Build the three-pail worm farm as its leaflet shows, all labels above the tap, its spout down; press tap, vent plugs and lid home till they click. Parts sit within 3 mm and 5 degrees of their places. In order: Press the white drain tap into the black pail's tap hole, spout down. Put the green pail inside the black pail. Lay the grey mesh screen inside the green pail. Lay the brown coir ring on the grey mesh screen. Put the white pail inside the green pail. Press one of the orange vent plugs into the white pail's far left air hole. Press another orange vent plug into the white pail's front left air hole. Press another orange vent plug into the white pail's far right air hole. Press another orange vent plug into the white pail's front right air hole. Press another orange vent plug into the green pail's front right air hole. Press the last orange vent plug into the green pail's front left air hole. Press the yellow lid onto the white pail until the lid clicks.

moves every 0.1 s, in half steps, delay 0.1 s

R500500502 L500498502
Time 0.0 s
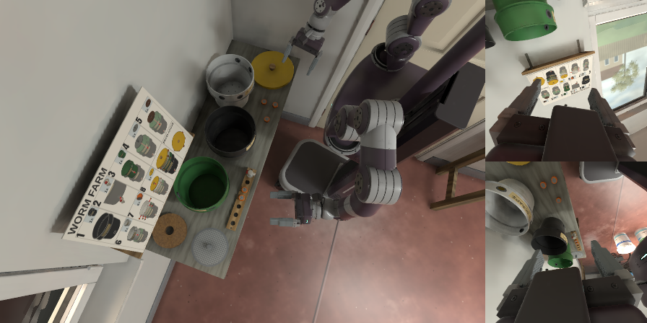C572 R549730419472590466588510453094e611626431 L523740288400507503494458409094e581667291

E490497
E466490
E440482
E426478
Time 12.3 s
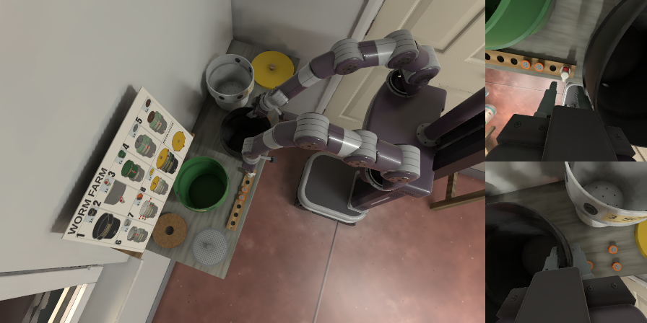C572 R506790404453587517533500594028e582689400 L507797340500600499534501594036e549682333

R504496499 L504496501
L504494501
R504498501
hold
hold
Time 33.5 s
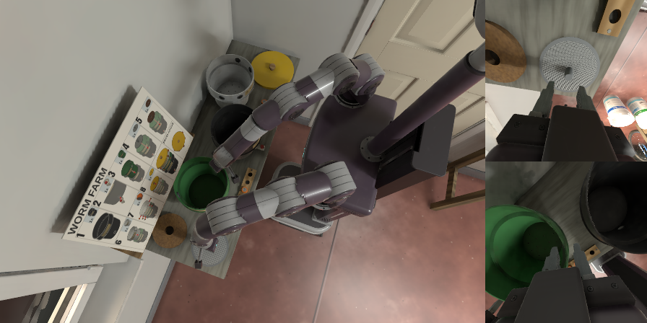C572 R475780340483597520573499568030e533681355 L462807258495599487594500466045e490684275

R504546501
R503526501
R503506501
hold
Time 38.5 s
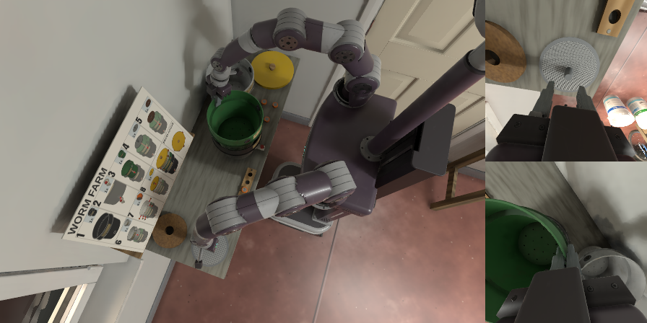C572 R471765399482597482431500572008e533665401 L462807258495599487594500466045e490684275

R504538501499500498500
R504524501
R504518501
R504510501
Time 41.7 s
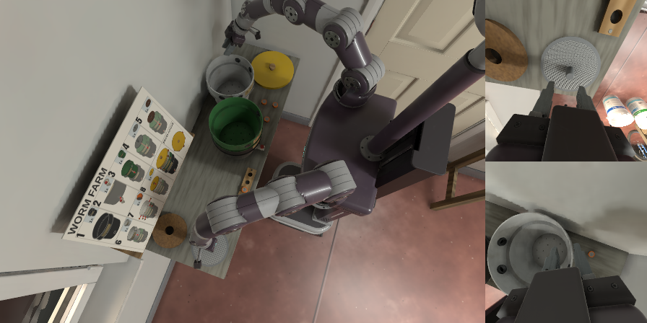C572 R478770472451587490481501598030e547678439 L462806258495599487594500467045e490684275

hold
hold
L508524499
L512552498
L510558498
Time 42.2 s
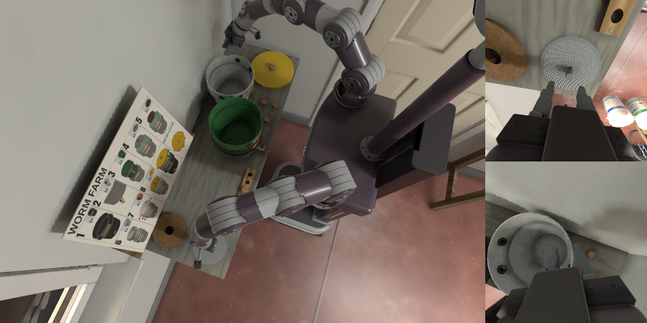C572 R478770472451587490481501598030e547678439 L462808258495599487594500467045e490686275

L508550497
L506544498
L503538501
L501522502
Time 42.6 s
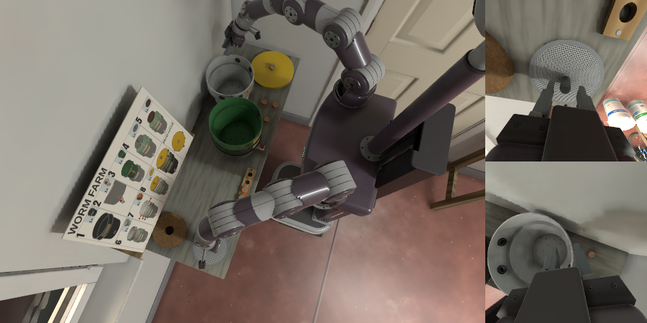C572 R478770472451587490481500598030e547678439 L464820257496599487594500467045e489697274

hold
hold
hold
L502498499500500500460
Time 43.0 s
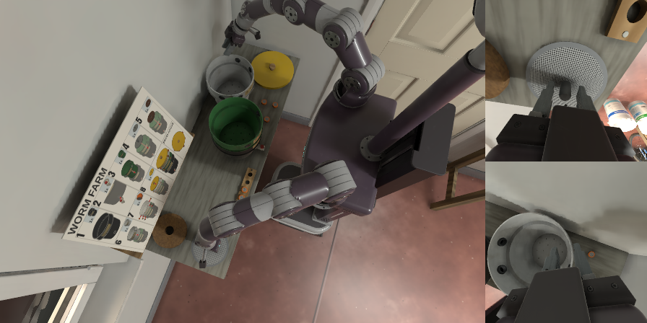C572 R478770472451587490481500598030e547678439 L464823257495599487594500467045e489700274

L502498499500500500460
L502498499500500500475
hold
hold
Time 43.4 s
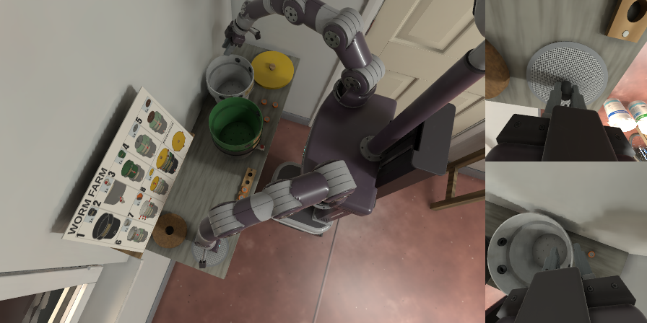C572 R478770472451587490481500598030e547678439 L464823257495599487594500467020e489700274

hold
L506456517500502500500
L510414535500504500500
L518408555500508500500
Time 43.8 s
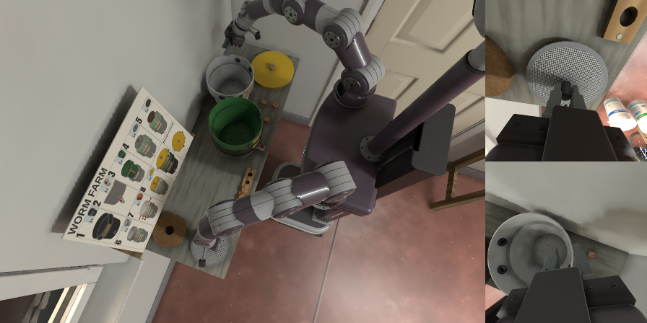C572 R478770471451587490481500598030e547678439 L464814260495599487594500465020e489691276

L525420576502510499500
L526424584501510497500
L528428583501510497500
L528430582502512499500
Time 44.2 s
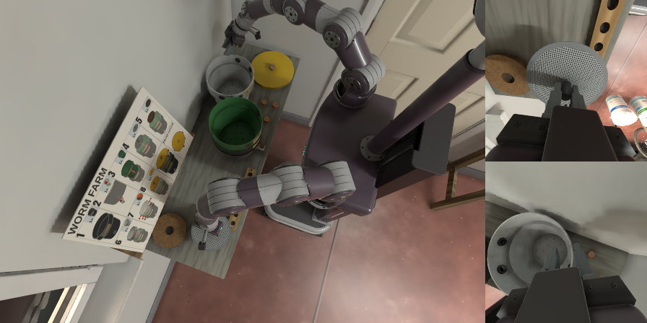C572 R478770472451587490481501598030e547678439 L467799275494599487591500459020e490677285

L528430582502512499500
L528428583502510499500
L526428582501510497500
L527430580501512497500
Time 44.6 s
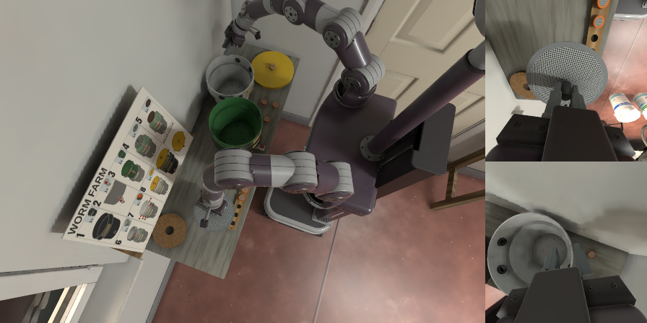C572 R478770472451587490481501598030e547678439 L472781295493599488587500451020e498657303

L527430580502512499500
L525430580502512499500
L525432580501512497500
L524436585501510497500
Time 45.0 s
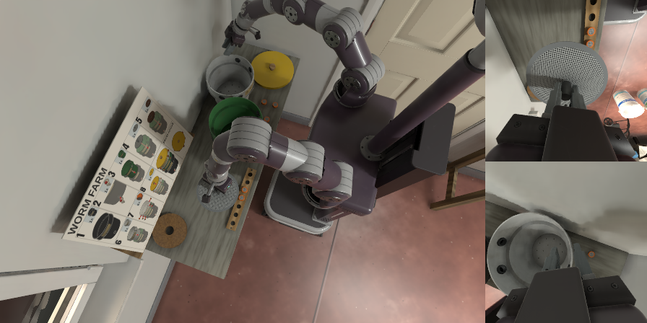C572 R478770472451587490481501598030e547678439 L476767311492599488583500444020e505646312

L526442590502510499500
L529452596502512499500
L527462599501512497500
L527476603501512497500
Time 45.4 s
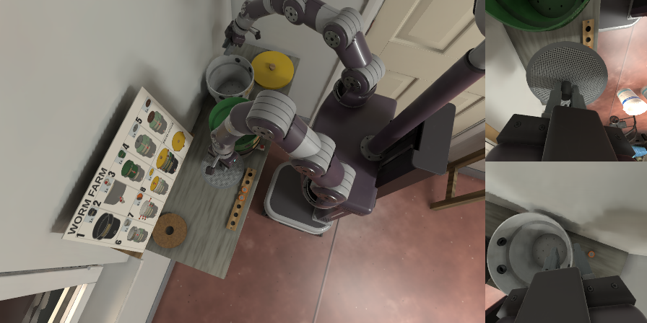C572 R478770472451587490481501598030e547678439 L481755331491599488578500437020e517638322

L526488607504512499500
L526496607504512499500
L527500605502512499500
L528500607502512499500
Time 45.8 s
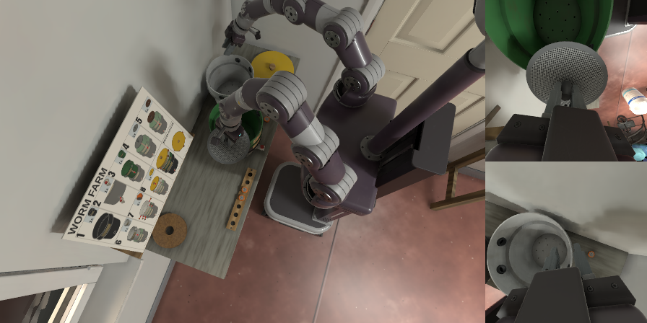C572 R478770472451587490481501598030e547678439 L487753357490599489571499430020e524639337

L528502605503512501500
L527514597503510501500
L521530582502508499500
L513552548
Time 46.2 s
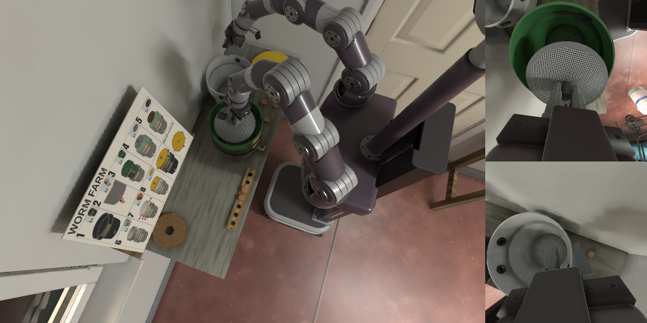C572 R478770472451587490481501598030e547678439 L491756377489599490566499425020e527644346

L504566516
L500544500
L501512497
L503500497
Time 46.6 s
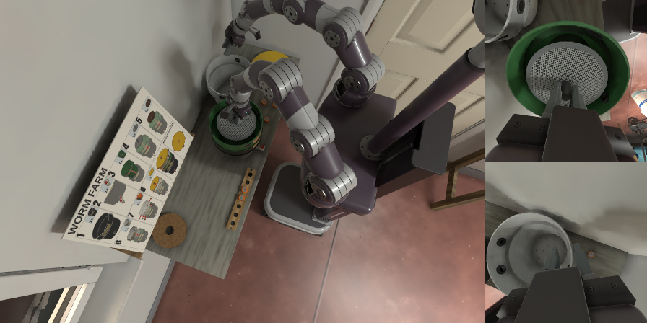C572 R478770472451587490481501598030e547678439 L492766381490599490565499424020e525653353

hold
L501502497
L498524494502502499500
L497548491
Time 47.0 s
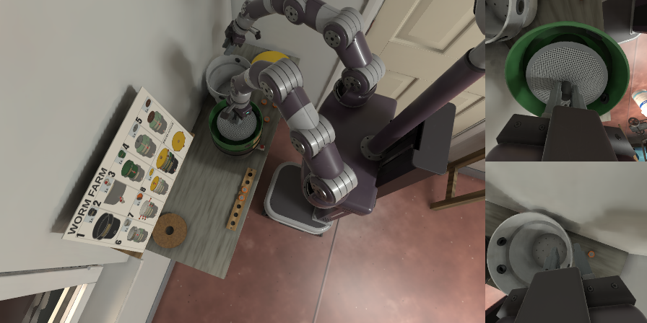C572 R478770472451587490481501598030e547678439 L492768381489599491565500424020e525653354

L499564492
L501572497
L502576499
L502578499
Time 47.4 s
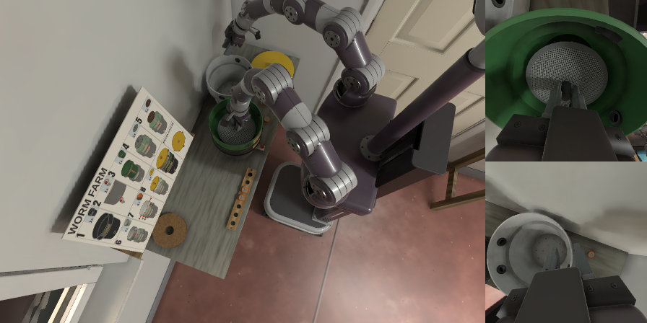C572 R478770472451587490481501598030e547678439 L492785380490599491565499424020e520667359

L501576497
L499574498
L501566497
L502550499
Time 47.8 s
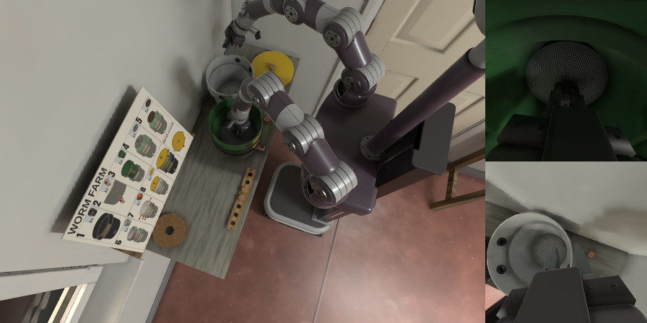C572 R478770472451587490481501598030e547678439 L492802380490599491565499424020e517681362

L502532499
L501522497
L501510497
hold
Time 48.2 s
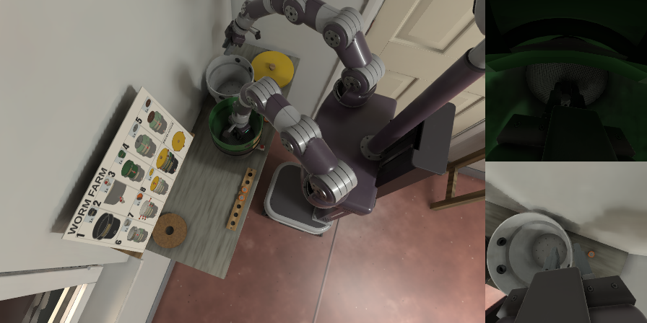C572 R478770472451587490481501598030e547678439 L492807380490599491565500424020e516686363

hold
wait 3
R501492497484528497500 L501500497501500502514
R504488499470556494500 L501490497501500502510
R506488498466564493500 L501446497
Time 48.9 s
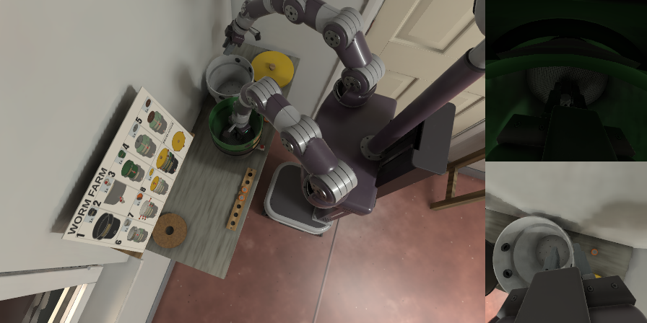C572 R478769472451587490502512599030e547676439 L492806380489599491565500424034e517685363

R506488498464564494500 L501396497
R504486499464564494500 L503374497
R506486498464564494500 L502372495
R504486499466564493500 L502374495499500498500
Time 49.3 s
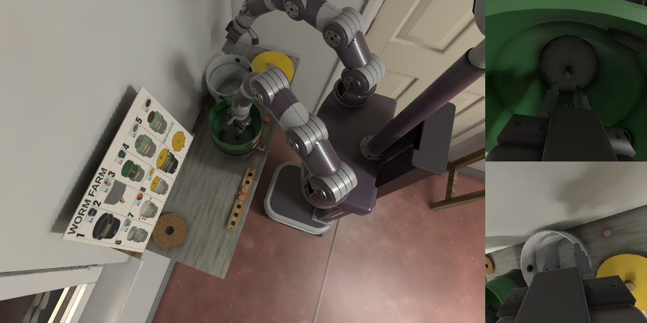C572 R479767472451587490549537579030e547673440 L492781380488599492565501424030e521663357

R504488499465564491500 L500374494
R506488498464562494500 L491378482501494504500
R504488499464564494500 L480382469507490508500
R504488499466564493500 L468394448512484515500
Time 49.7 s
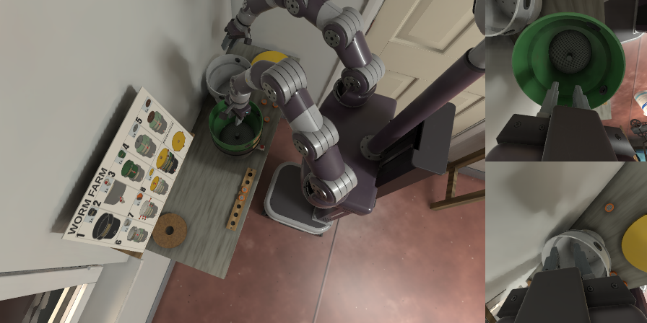C572 R480765473451587490578548540030e547671440 L490758378486599494566505425030e526648350

R506488498466564493500 L455404429516478522500
R504486499466564493500 L450408422519478523500
R504488499464564494500 L449406423522478524500
R506488498464564494500 L449404425522476524500
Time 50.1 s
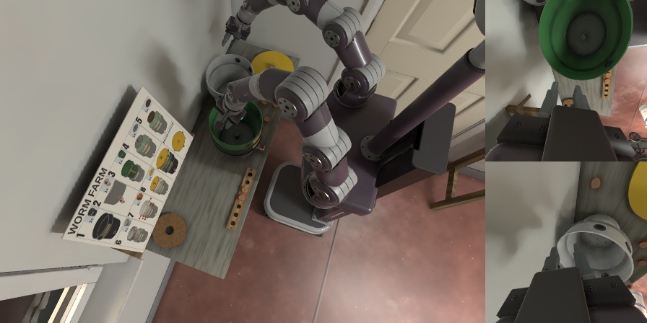C572 R480763473451587490587547485030e547669440 L480737363471596504574525438030e532632332

R506488498466564493500 L451406424523476522500
R504488499466564493500 L449406423525478521500
R504486499464564494500 L453410428523480522500
R504488499464564494500 L470442453514486514500
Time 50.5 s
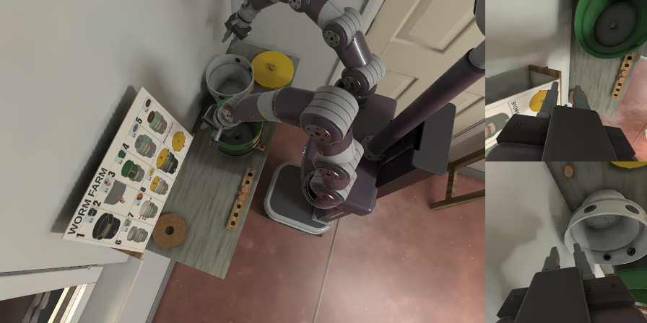C572 R481761473451587490568531434030e547666440 L469717348454587516577548458030e542623314

R504488501466564493500 L489478483
R504490501466564493500
R503488501466560495500
R504492499480536497500
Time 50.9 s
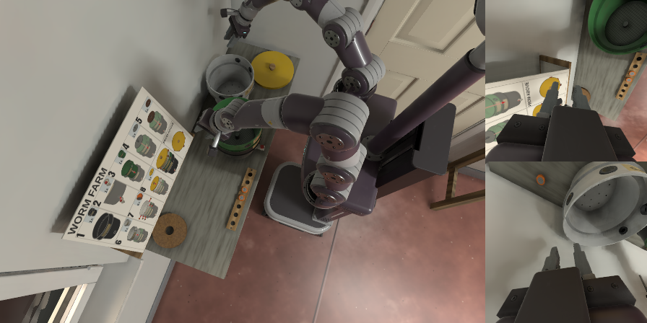C572 R482759473451587491528506404030e548664440 L467712344450585517577552463030e546621310

R503496497493512498500 L502498495
R501496497
hold
hold
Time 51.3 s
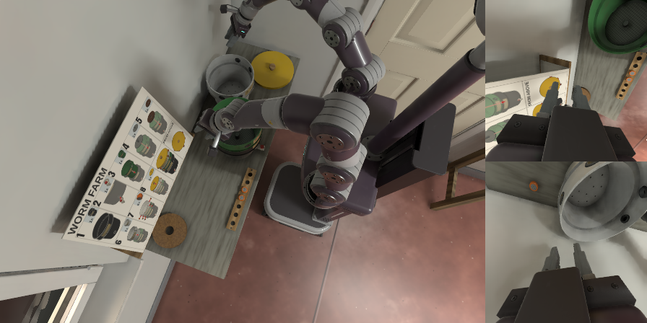C572 R482758473451587490518499402030e548664440 L467712344450585516577552463030e546621310

hold
hold
R502496495 L501498496
hold
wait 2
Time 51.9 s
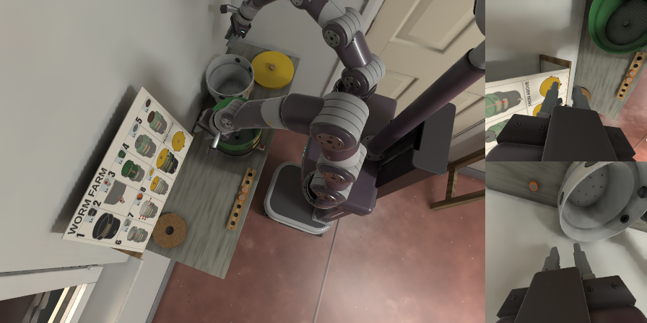C572 R482758473451587490518499402030e548663440 L466712344450585516577552463030e546621310

R501500497 L501500497
R501508497e498512501 L503510497e498512501
R501524497e500528500 L503526497e498528501
R501538497e500542500 L501538497e498540501
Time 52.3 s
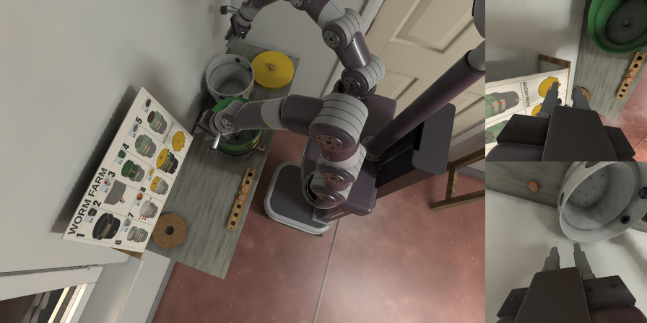C572 R482760473451587490518499402030e548664440 L467714344450585516577552463030e546622310

R502542499e498546501 L501544497e496544501
R502540499e498544501 L502542499e498542501
R501530497e500536500 L502532499e502538499
R501514497 L503514497e502522499
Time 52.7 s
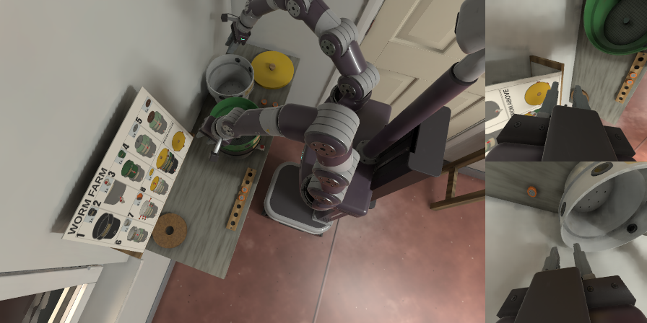C572 R482770473451587490518499402030e548676440 L466724344450585516577552463030e546633310

hold
hold
hold
hold
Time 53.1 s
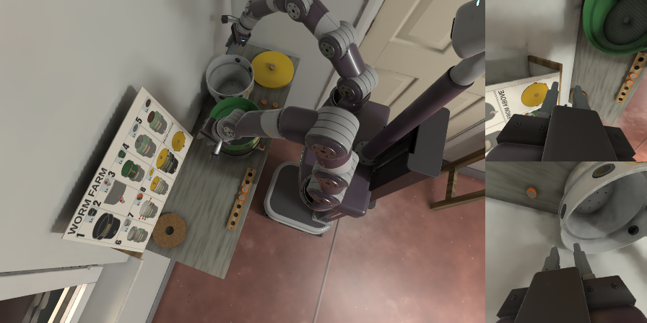C572 R482770473451587490518499402030e548676440 L467725344450585516577552463030e546633310

L491540457490502495469
L479580414478504491500
L478598404478508491500
L479600412481510490500
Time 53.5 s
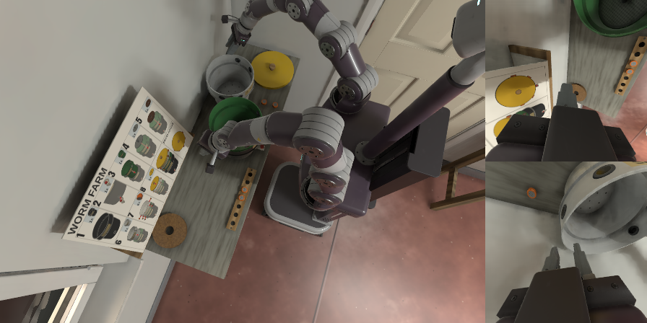C572 R482771473451587490518499402030e548676440 L463739330455589508578543454000e536637310

L478600421484510491500
L475602424485510493500
L471600425485512493500
L464598426483514494500
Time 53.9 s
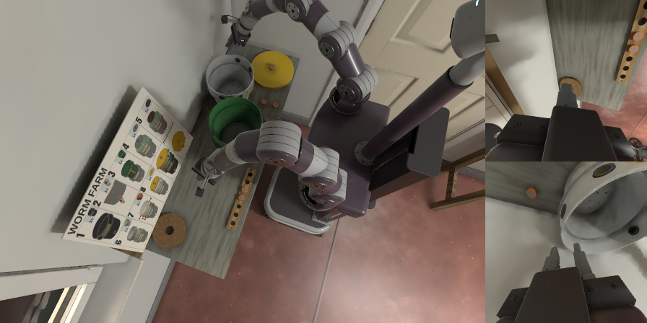C572 R482771473451587490518499402030e548676440 L458763314463593502576532443000e517650308

L456596427482514496500
L452596428482514496500
L448594432482514498500
L441592436481514501500
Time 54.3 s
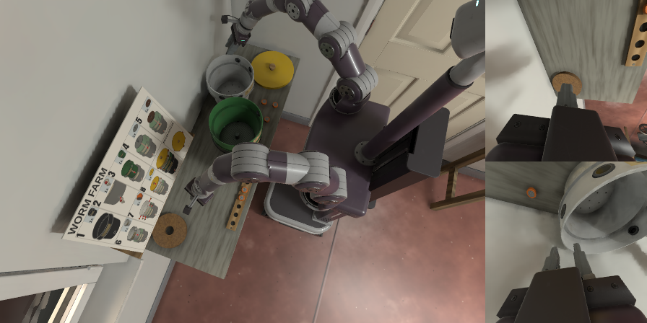C572 R482770473451587490518499402030e548676440 L449782301466594495571522433000e506664304

L440590439480512503500
L438586442481510505500
R504498499 L436574447479508508500
L433564450477504506500
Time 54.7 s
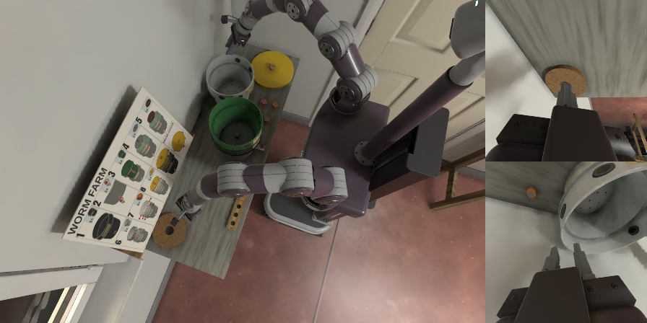C572 R482771473451587490518499402030e548676440 L436803287465592485564512424000e495687299

L430546455475498507500
L433532463475496507500
L458514479482498504500
hold
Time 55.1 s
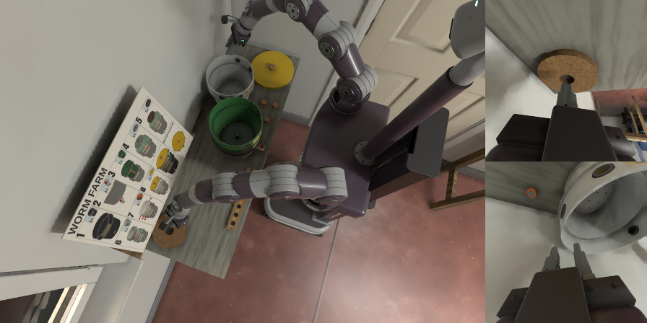C572 R482771473451587490518499402030e548676440 L422813278463587468565500424000e489709299

hold
hold
hold
hold
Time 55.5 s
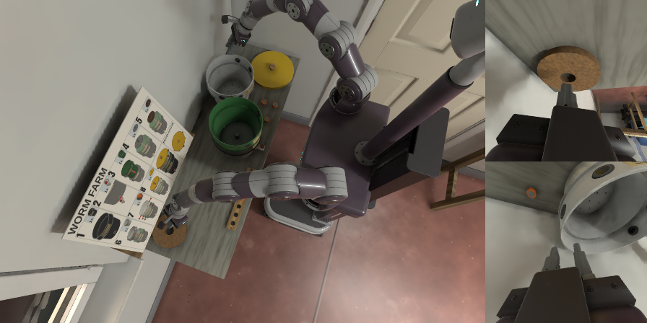C572 R482770473451587490518499402030e548676440 L422812278462587468565500424000e489709299

L499498498
L500498500
hold
hold
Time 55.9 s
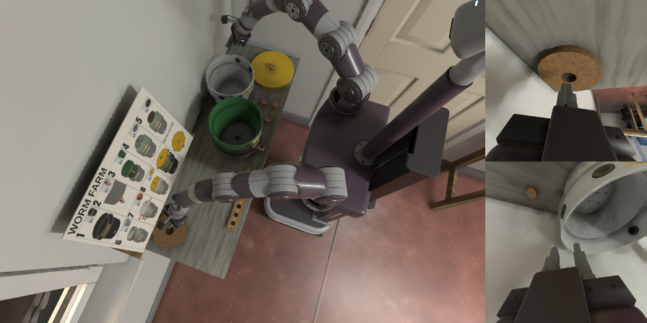C572 R482771473451587490518499402030e548676440 L421812278462587468565500424000e489709299

hold
L493510488
L485520476501498502500
L482524473
L483524476
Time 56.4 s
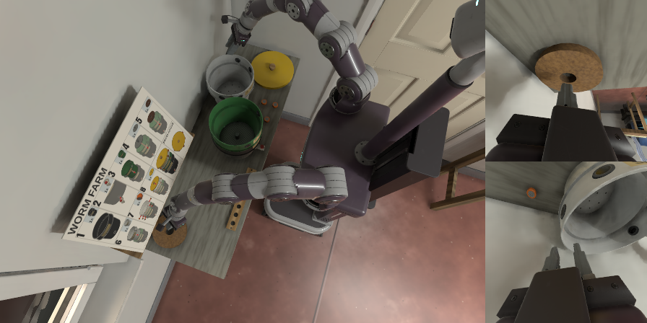C572 R482771473451587490518499402030e548676440 L419816275462587468565500424000e488715297

L490524484
L497524492
L499522498
L503520501
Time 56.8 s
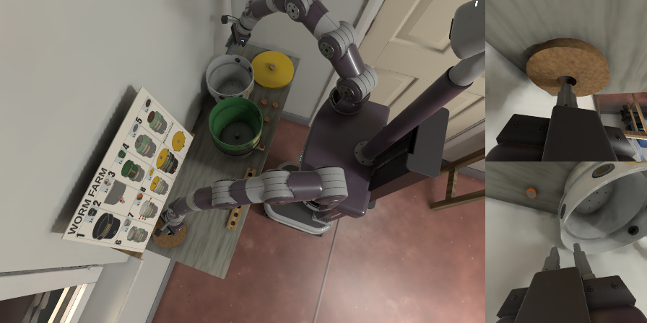C572 R482770473451587490518499402030e548676440 L417822272462587468565500424000e488722295

L503512501
L502504499
hold
hold
